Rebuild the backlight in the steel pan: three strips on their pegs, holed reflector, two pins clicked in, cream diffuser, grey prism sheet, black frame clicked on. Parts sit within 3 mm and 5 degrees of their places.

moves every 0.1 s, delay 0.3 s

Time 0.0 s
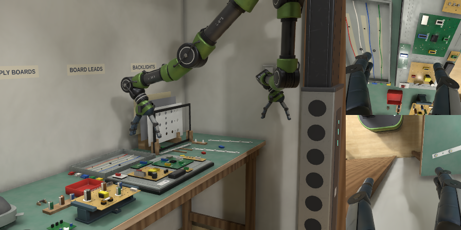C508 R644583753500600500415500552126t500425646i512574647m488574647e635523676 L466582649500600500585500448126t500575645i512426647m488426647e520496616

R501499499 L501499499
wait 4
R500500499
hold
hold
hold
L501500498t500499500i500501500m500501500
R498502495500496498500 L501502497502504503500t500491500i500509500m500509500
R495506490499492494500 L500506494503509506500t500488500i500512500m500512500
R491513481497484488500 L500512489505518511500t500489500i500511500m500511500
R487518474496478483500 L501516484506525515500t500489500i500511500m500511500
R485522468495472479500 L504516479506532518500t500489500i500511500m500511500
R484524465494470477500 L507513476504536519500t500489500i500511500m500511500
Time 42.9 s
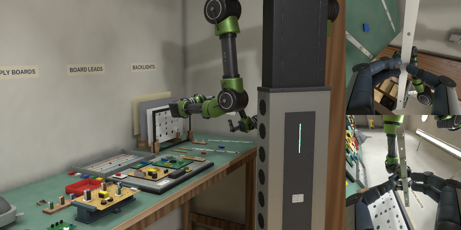C508 R572573708423454456540411522028t500477630i512522631m488522631e655542667 L553567715578542545537409521008t500514630i512488631m488488631e562543625

R479485488
R482487490
R486490492
R490493494
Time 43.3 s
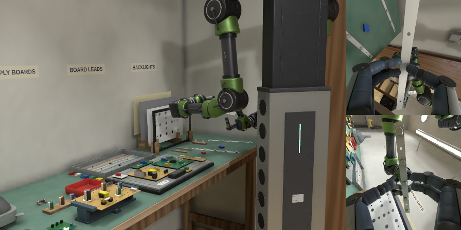C508 R566569705424453456541412523028t500477630i512522631m488522631e654543665 L553567715578542545537409521008t500514630i512488631m488488631e562543625

R493494495
hold
hold
hold
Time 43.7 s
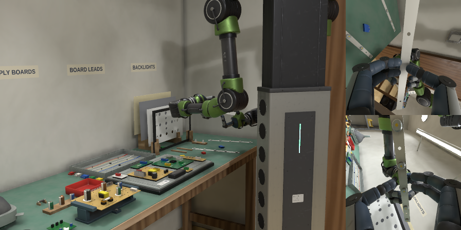C508 R561566702423453456541412523028t500477630i512522631m488522631e654543664 L553567715578542545537409521008t500514630i512488631m488488631e562543625

hold
Rt500504500i500496500m500496500
Rt500505500i500495500m500495500
Rt500505500i500495500m500495500
Rt500505500i500495500m500495500
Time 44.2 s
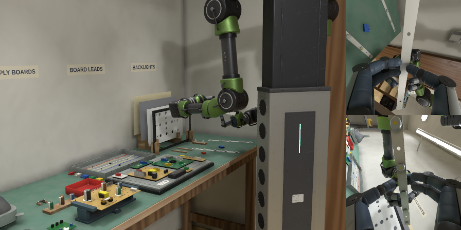C508 R560565702423453456541412523028t500477630i512522631m488522631e654543664 L553567715578542545537409521008t500514630i512488631m488488631e562543625

Rt500505500i500495500m500495500
Rt500505500i500495500m500495500
Rt500505500i500495500m500495500
Rt500501500i500495500m500495500
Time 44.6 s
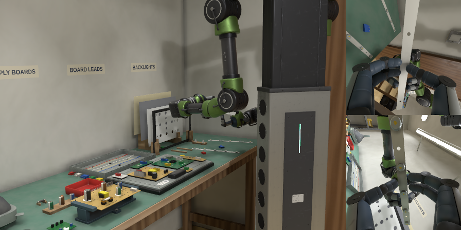C508 R560565702423453456541412523014t500484630i512515631m488515631e654543664 L553567715578542545537409521008t500514630i512488631m488488631e562543625

Rt500501499i500499499m500499499
Rt500504497i500498498m500498498
Rt500505497i500498498m500498498
Rt500506497i500496498m500496498
